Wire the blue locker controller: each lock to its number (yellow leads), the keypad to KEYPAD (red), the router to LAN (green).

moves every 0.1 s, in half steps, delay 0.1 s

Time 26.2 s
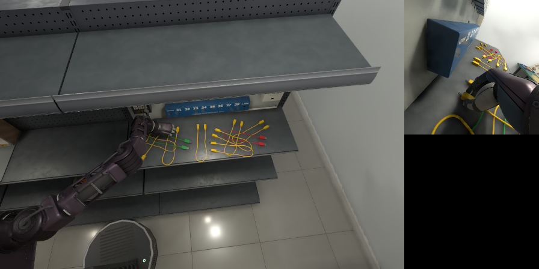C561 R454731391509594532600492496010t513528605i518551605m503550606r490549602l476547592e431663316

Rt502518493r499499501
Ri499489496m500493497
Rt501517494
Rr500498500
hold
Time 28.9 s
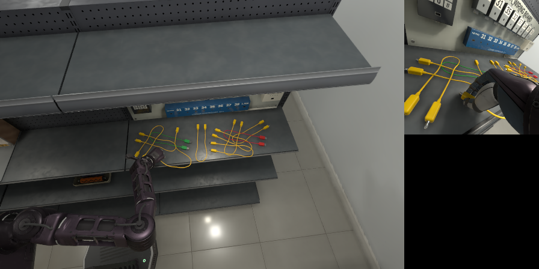C561 R440730351480594526564492577009t513529604i517551606m504550606r490545602l476546592e451668259

R498514501
Rt500508498i500496499m500498499r500503500l500504500
R496504500t500499499i500502499m500504499r500505500l499508500
Rt499493500i501506500m500508500r500509501l500513500
Rt499492500i500506500m500508500r500513501
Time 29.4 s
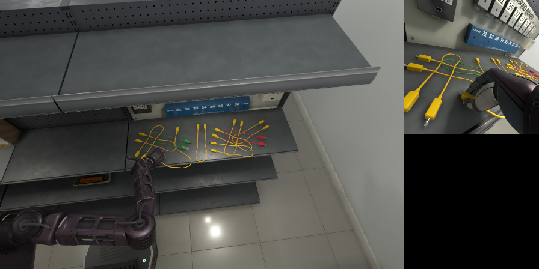C561 R440732351480594526564492577012t513528604i517553605m503552605r490546601l476551592e451668260

Rt499492500i500505500m500505500r500514501l501507500
Rt500496500i500502500
Rt500499500r499509501
hold
R498502501500498500500
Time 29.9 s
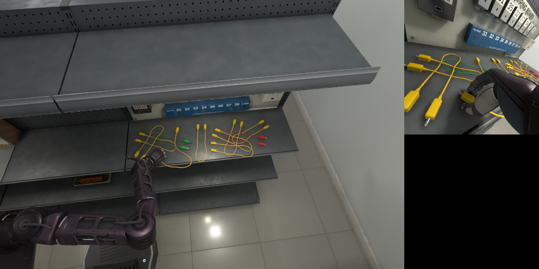C561 R440732351480594526564492577026t512520604i518558605m503558605r490560602l477560592e451668260

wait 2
Rr499502501
Rr499501501
hold
Rr500500501
hold
Rr500500501
R498498501r500500501
R498488501r500499501
R498474501
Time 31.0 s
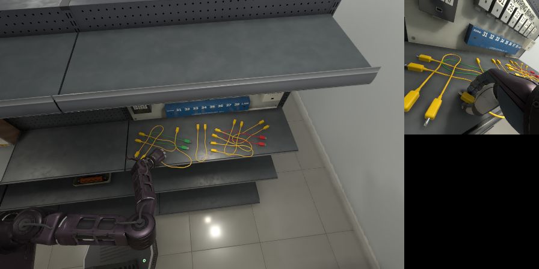C561 R440731351480594526563492577025t512520604i518558605m503558605r490560603l477560592e451668260

R497462499r500498499
R505464504499498498500t500498500i500502500m500502500r500501499l500503500
R523474513496494493500
R545490526494486488500
R569506536493478483500
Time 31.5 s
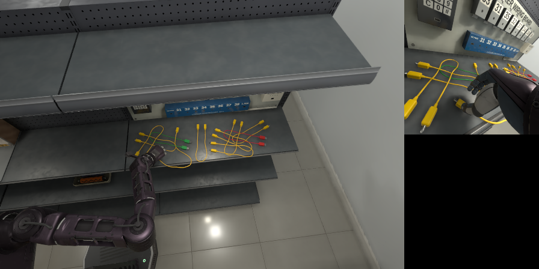C561 R442724352481595525562492578028t512519604i518560605m503560605r490560602l477562592e451666259

R587512545493472483500
R595508548493470486500
R597498549494472488500
R597486549492474489500
R586478543493478490500
